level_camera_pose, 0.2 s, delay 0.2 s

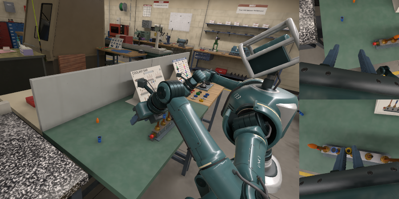R 178 391 883, -58 80 13, 22 0 97, 16. L -4 320 510, -38 78 49, 80 1 60, 50. Base. Camera 586, 4 42 91, 99 -10 0
R545598471442580513522500597016 L499580377462578549580501560050 B500500500

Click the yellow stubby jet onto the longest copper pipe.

R545600471443581513522500597000 L499580378462578549580501560050
